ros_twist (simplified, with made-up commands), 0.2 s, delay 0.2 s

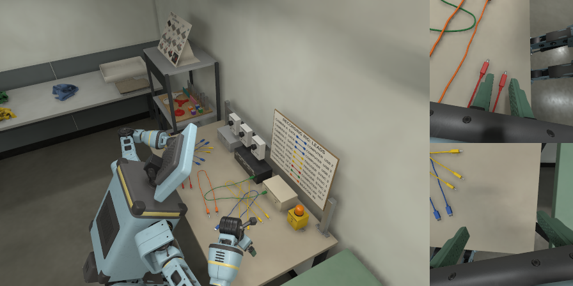R 384 -374 195, 33 9 -94, 26 -97 0, 110. L 337 254 71, -7 -64 -77, -99 11 0, 26. Base. Camera 11 -962 1310, 32 71 -63, 89 -44 -4

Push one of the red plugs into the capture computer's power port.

right_twist: {linear: {x: 0.000, y: 0.000, z: 0.000}, angular: {x: 0.00, y: 0.00, z: 0.00}}
right_gripper: {position: 0.110}
left_twist: {linear: {x: -0.003, y: 0.001, z: -0.003}, angular: {x: 0.00, y: 0.00, z: 0.00}}
left_gripper: {position: 0.026}
cmd_vel: {linear: {x: 0.000, y: 0.000}, angular: {z: 0.00}}
